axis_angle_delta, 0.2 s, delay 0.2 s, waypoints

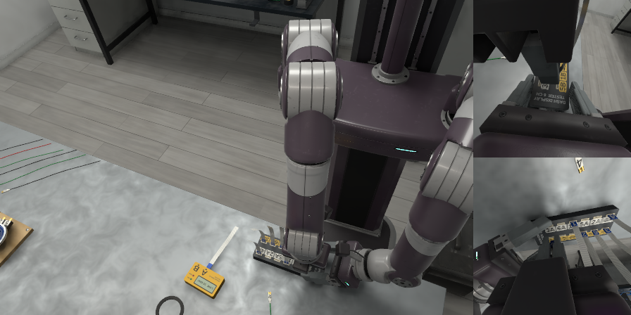R 383 -78 860, -27 0 -96, -2 -100 0, 10. L 374 -67 828, -2 -83 -56, -100 2 0, 70. Base. Camera 757 -14 1685, -56 -32 -76, -39 92 -10

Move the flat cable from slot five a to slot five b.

right position: -0.7 0.0 -1.3; rotation: 0.74 -0.68 0.03 0.4; gripper: 0.0
left position: -0.2 0.0 -0.8; rotation: 1.00 0.01 -0.05 1.5; gripper: 5.9
base: 0.1 0.0 -0.1
